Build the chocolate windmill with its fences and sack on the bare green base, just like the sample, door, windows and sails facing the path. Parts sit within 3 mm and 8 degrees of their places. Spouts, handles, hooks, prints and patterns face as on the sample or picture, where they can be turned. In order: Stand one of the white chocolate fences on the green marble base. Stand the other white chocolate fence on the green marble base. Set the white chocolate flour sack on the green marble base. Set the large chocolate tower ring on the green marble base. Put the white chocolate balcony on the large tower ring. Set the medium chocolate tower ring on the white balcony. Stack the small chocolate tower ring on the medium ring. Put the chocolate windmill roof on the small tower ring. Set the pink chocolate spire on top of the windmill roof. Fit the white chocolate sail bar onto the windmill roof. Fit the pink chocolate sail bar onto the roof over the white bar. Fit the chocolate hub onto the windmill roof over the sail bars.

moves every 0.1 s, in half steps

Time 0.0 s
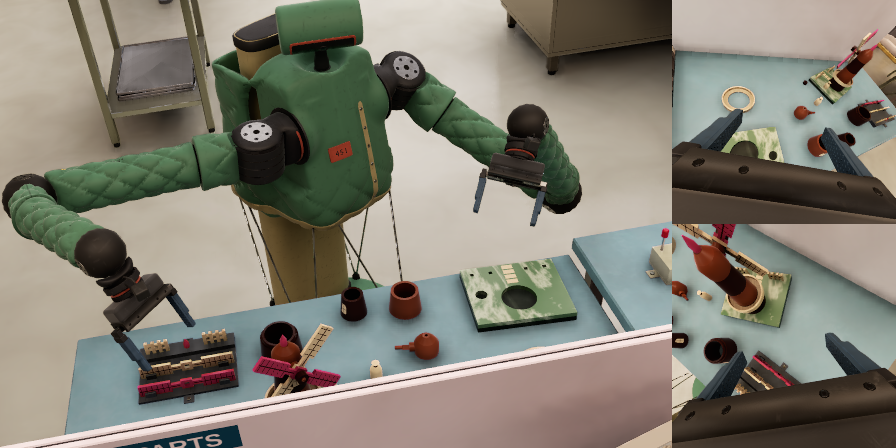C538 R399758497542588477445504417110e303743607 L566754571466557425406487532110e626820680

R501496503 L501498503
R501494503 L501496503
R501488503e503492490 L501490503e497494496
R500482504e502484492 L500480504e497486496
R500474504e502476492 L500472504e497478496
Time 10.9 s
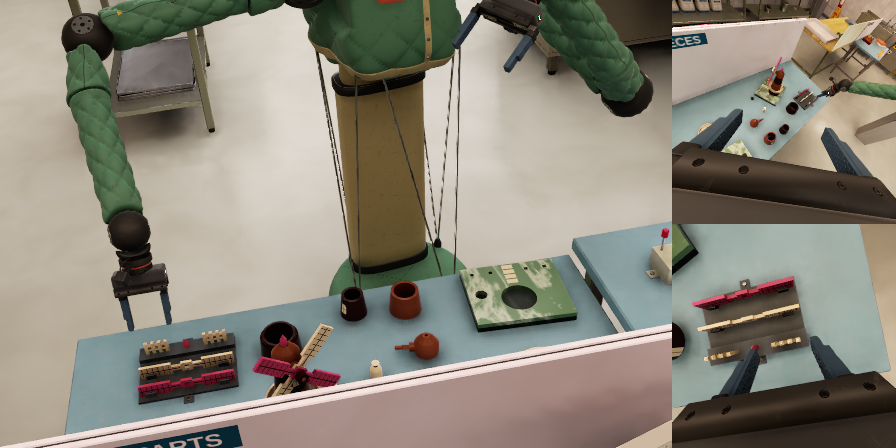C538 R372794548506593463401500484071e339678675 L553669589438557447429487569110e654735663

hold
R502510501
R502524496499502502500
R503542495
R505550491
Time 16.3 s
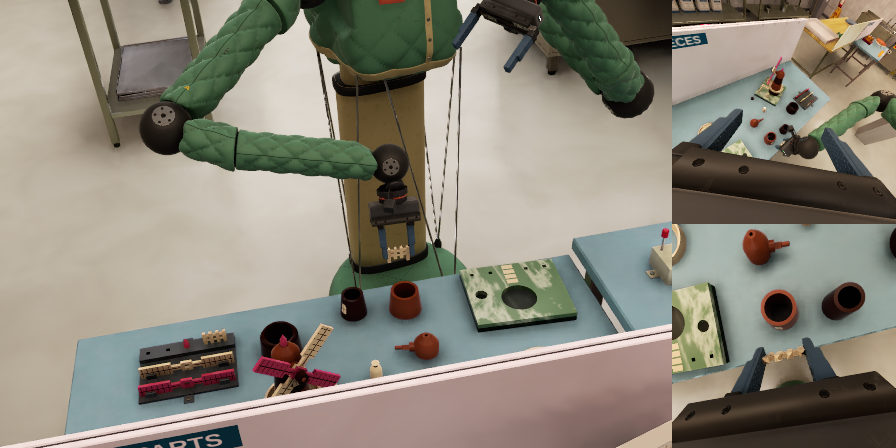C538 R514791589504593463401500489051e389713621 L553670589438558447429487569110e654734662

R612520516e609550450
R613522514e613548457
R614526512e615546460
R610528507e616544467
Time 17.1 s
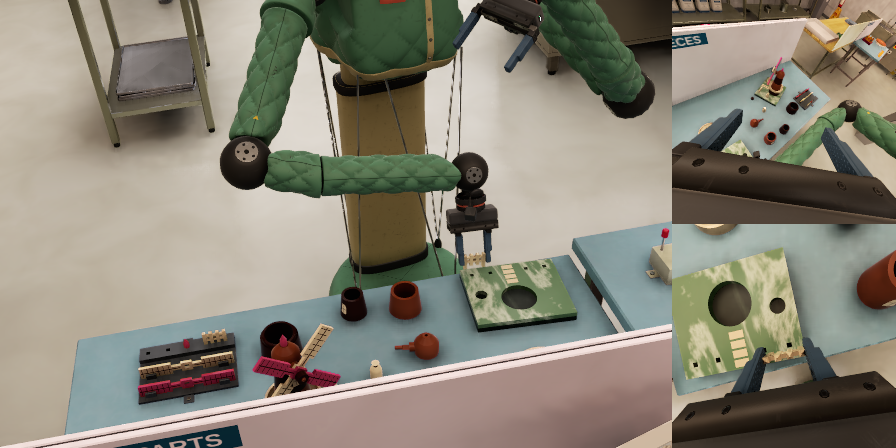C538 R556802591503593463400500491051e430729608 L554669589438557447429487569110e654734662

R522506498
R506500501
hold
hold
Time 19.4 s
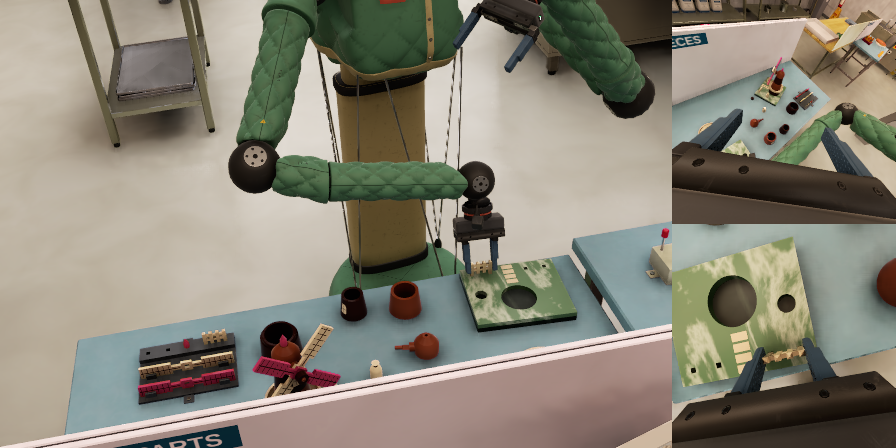C538 R559807590504593462400500491051e433732609 L554670589438557447429487569110e654734662

R497498501
R500498500
R500504500
R501510503
hold
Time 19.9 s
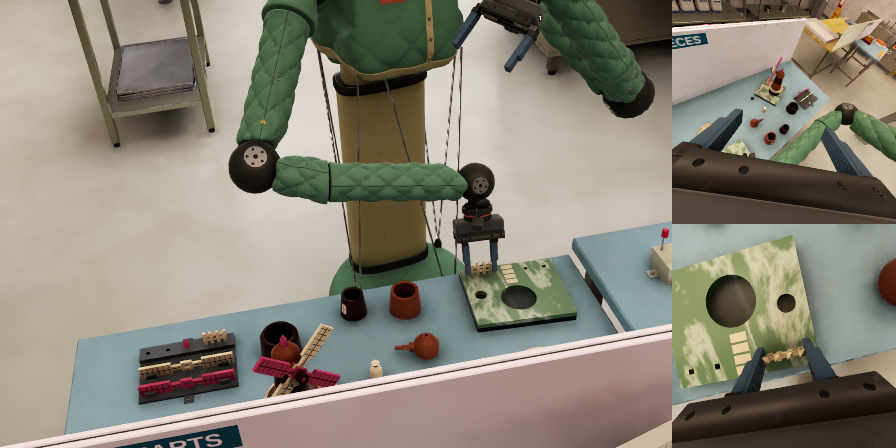C538 R559809590504593462400500491051e433732609 L554669589438557447429487569110e654734662

hold
R499500502500500500516
hold
hold
hold
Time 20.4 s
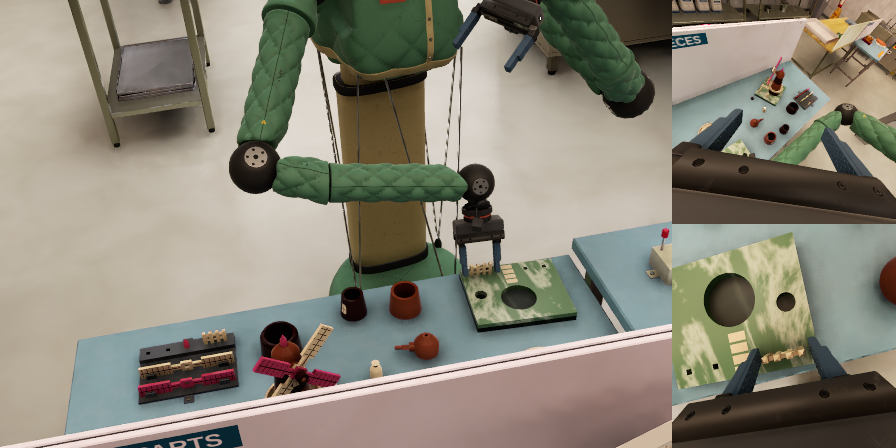C538 R559809590503593462400500491067e433733609 L554670589438557447429487569110e654734662

hold
hold
R500480504
R498462508
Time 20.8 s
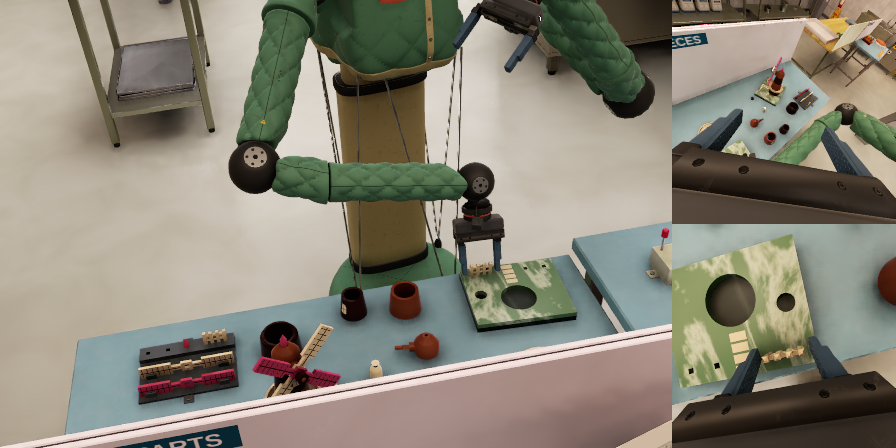C538 R559807590504593462400500491067e433732609 L554670589438557447429487569110e654734662

R492450510
R482450508e487476491
R456454501497500501500e462470495
R430456494e436466504
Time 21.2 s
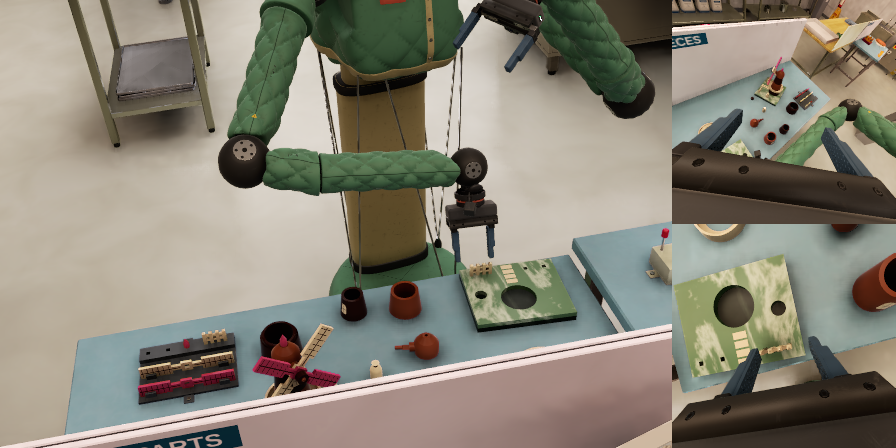C538 R553798591503592461400500491067e428727608 L554670589438557447429487569110e654734662

R406464488496498500500e412464516
R393468483e400462525
R387476482496498500500e396464532
R388480480496498500500e400462537
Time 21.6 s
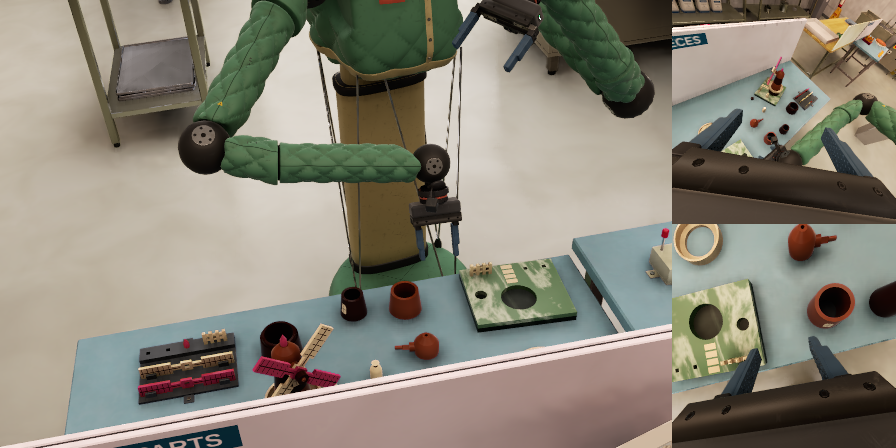C538 R531792587505591459401500490067e407719612 L553669589438557447429487569110e654734662

R386484479496498500500e399462543
R387484477496500500505e403462548
R390486481496500500500e409462550
R389488478496498500500e411458554
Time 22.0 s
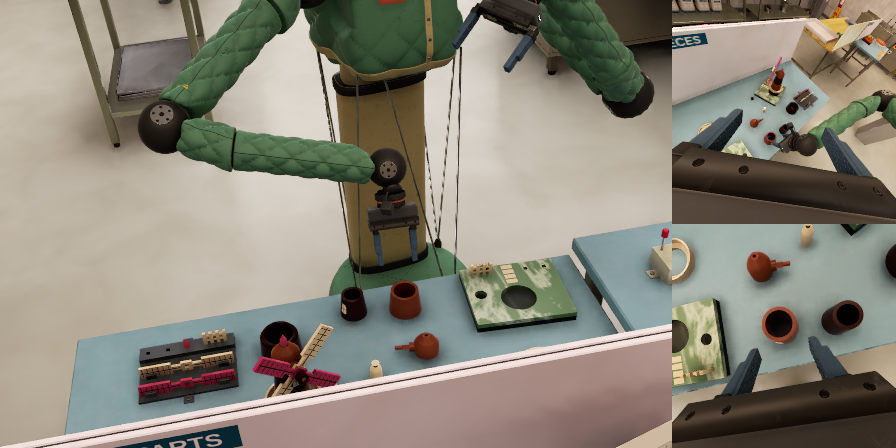C538 R507789582505590456401501489067e385711623 L553669589438557447429487569110e654734662

R391490479496498500500e417460557
R387490477495500502500e423460558
R385492476495500502500e425460562
R388492475494498499500e432460563
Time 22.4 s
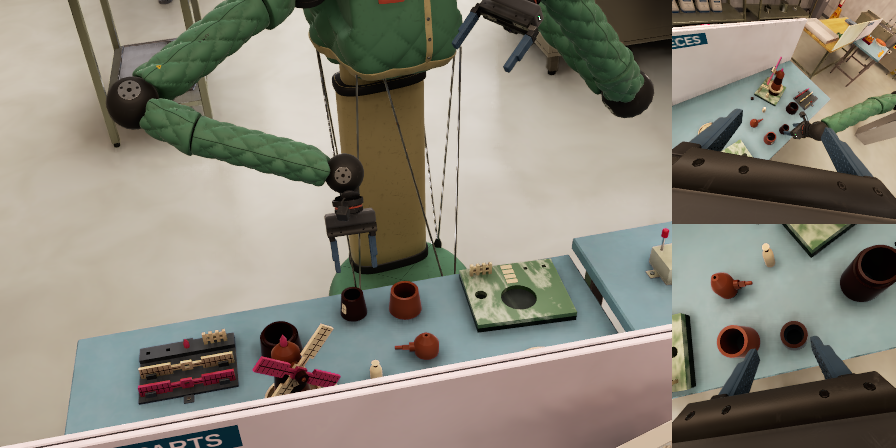C538 R483788576506588453401500488072e367701636 L553669589438557447429487569110e654734662

R390494476e437458561
R385496476496498500500
R388496475496498500500
R390496476494500499500 L503498504
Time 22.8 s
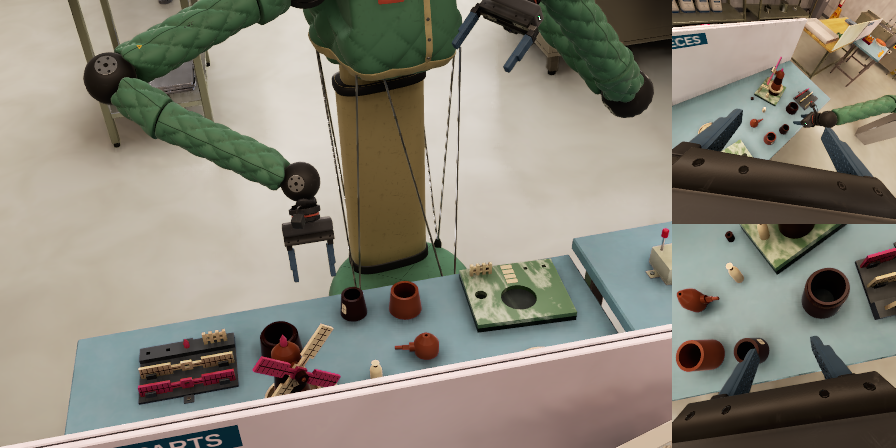C538 R460788570507586450401500486072e354692651 L553669589438557447429487569110e654735662

R390498476494500499500
R390500476495498502500
R389502474495498502500
R389504474496498500500
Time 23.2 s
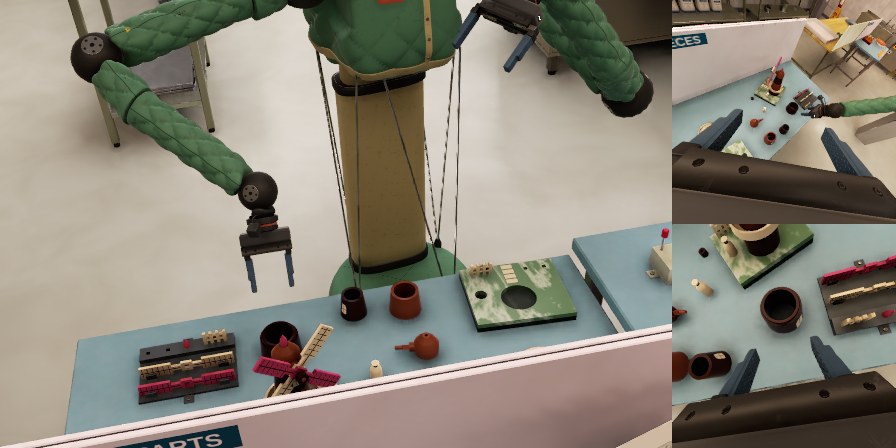C538 R436789565508584447401500485072e345686664 L553670589438557447429487569110e654735663

R387506473496500500500
R392506473496500500500
R396512473496498500500
R402516474496498500500
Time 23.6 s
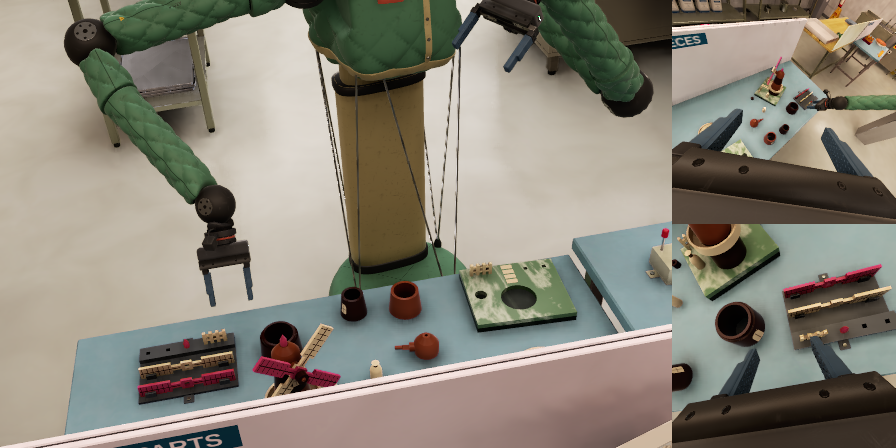C538 R414791558509583445401500484072e340680672 L553670589438557447429487569110e654735663

R421516478496500500500
R443514483496500500500
R471508491
R489500499
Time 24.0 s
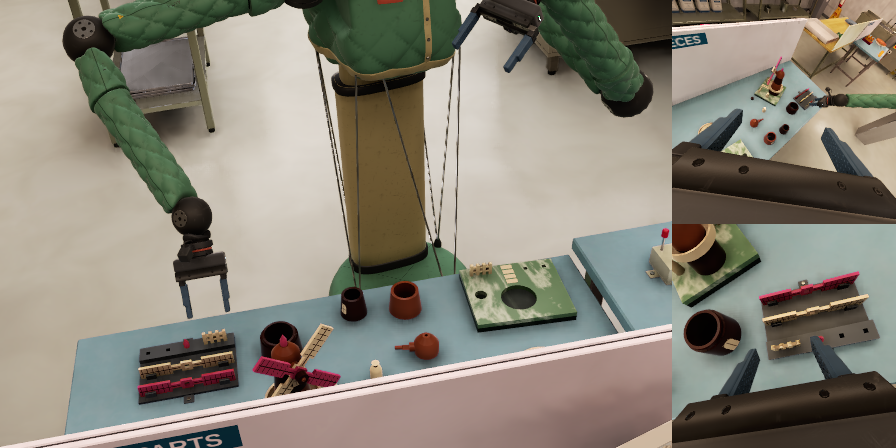C538 R403795555509582443401500484072e339680675 L553670589438558447429487569110e654735663

hold
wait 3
R504496502
R505496503
hold
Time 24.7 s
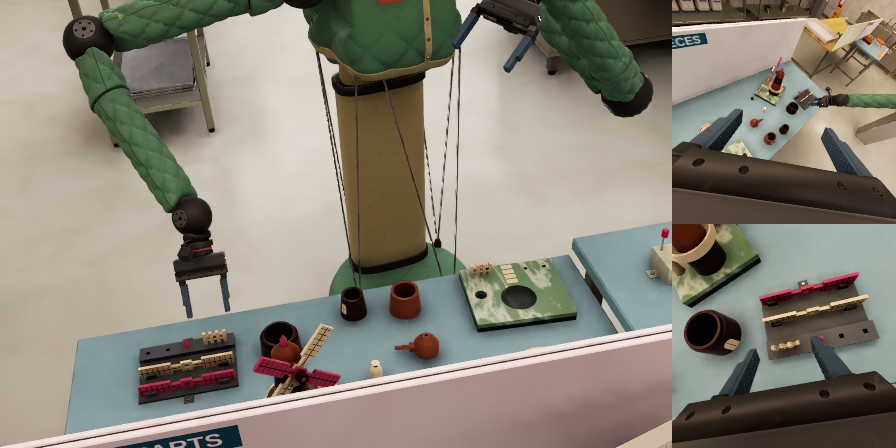C538 R403794555509582443401500484072e339680675 L553670589438558447429487569110e654735663

hold
hold
R503508499
R503522495e514518471
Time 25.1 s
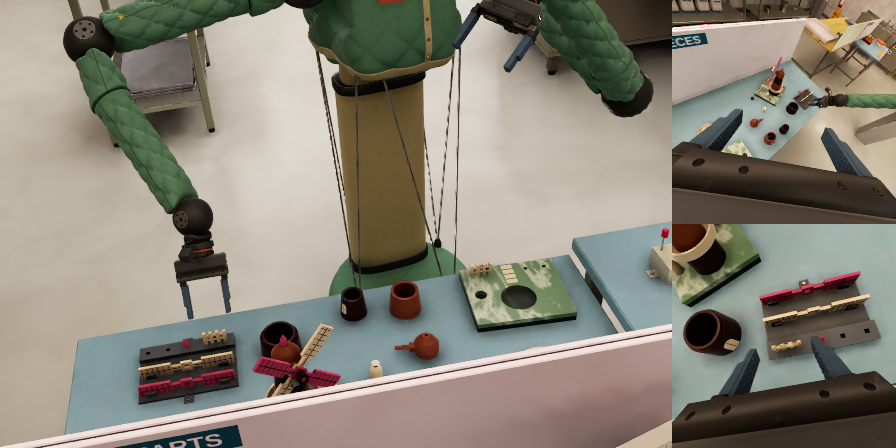C538 R404796554509582443401500484072e339680674 L553669589438557447429487569110e654735663

R504540489e519526460
R501550485e522530455
R504554489
R502542488
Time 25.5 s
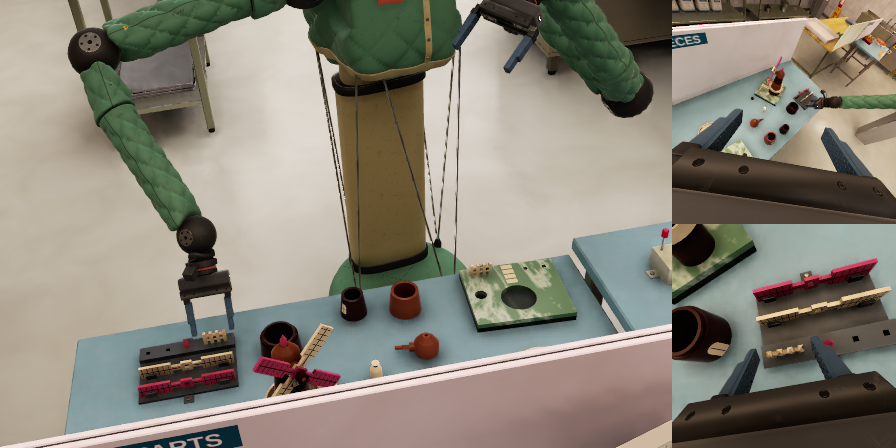C538 R404806551509582443401500484072e342684668 L553670589438558447429487569110e654735663

R503528495
R501516498
hold
hold
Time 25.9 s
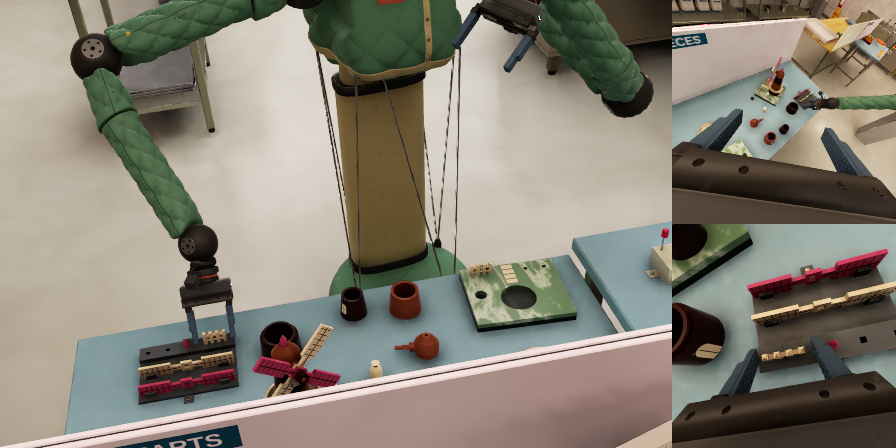C538 R404810550509582443401500484072e344687666 L553669589438557447429487569110e654735663

hold
R504498502500500500477
hold
R501496503
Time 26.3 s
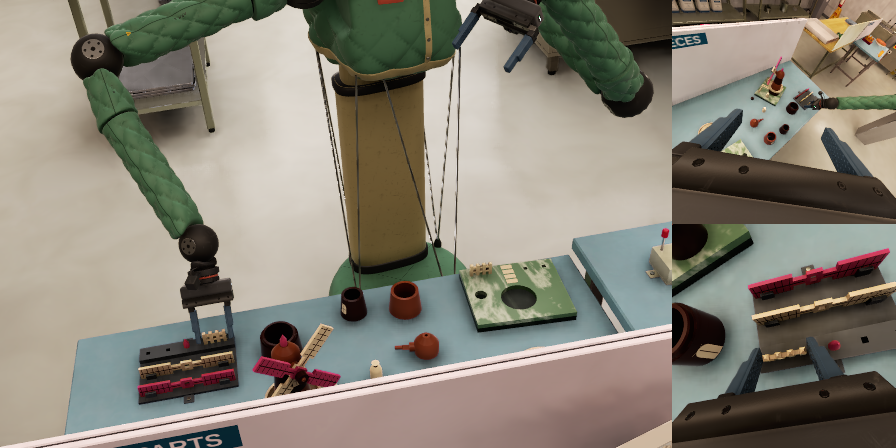C538 R404810550509582443401500484052e344687665 L553670589438558447429487569110e654735663

hold
hold
hold
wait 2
R501490503
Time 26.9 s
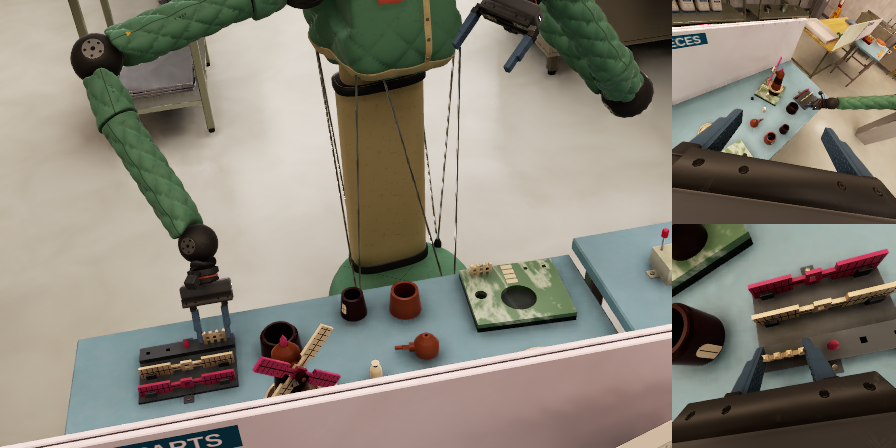C538 R404810550509582443401500484051e344687666 L553670589438557447429487569110e654735663

R504484502
R504474502
R506466501
R521454500
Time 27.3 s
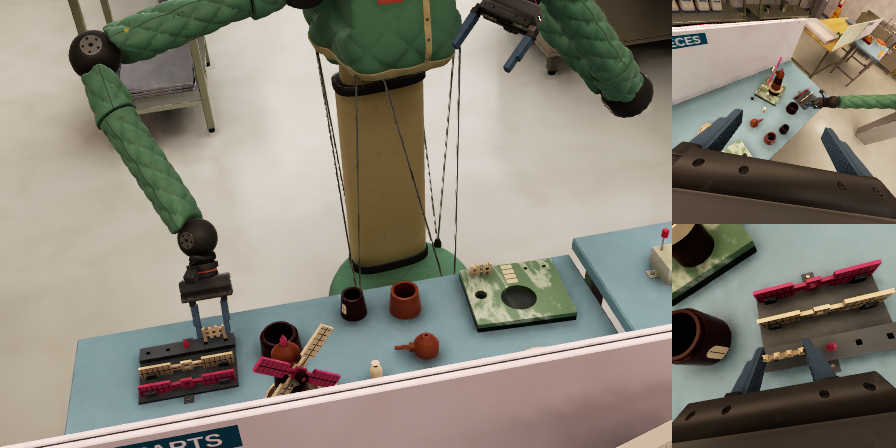C538 R405805550509582443401500484051e343685667 L553670589438557447429487569110e654735663

R539444496500502500500
R562438495
R582434497
R598438499
